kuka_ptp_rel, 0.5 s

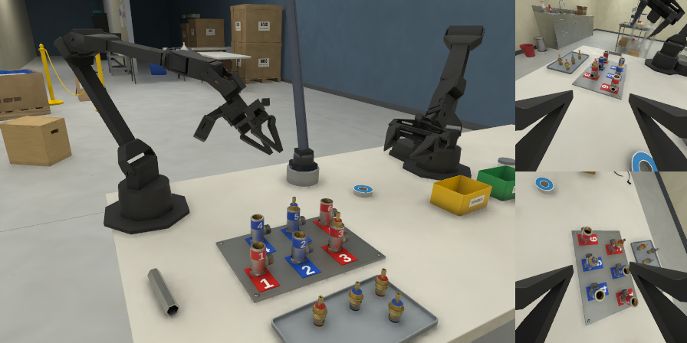R joints 54 -29 130 2 40 139, 248 -203 201, 35 52 -78, 92 -4 38, 66. L joints 53 -16 147 141 23 34, 251 132 160, 34 -86 -37, -92 -39 6, 66. Camera 918 -468 440, -88 30 -37, 33 95 0

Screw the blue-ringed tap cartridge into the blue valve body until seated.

R: PTP_REL {A1 -0.16, A2 -1.99, A3 1.52, A4 0.54, A5 -1.03, A6 -0.41}
